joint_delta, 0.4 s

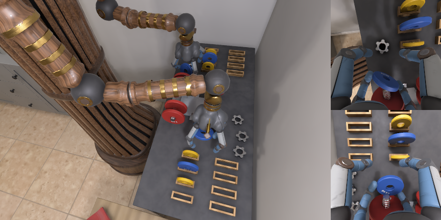R joints 16 10 -33 86 -9 -98 -120, 600 -211 890, 0 -26 -97, -71 68 -19, 129, tips 0 -64 179, 63 0 179, -13 85 178, -39 -10 173. L joints -10 -12 -3 108 -11 -97 -131, 447 208 886, 3 18 -98, 79 60 13, 93, tips 0 64 179, 64 0 179, 18 -49 175, -76 -15 178. Torso joints 628. Base. Camera 583 -547 1621, -21 50 -84, 96 26 -9

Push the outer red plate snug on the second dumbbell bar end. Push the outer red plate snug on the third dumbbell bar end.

R501500502503505498498471t500500499i500500500m509475500r482513505 L502501499502505494509501t500500500i500500500m455500498r554502487 B500500500
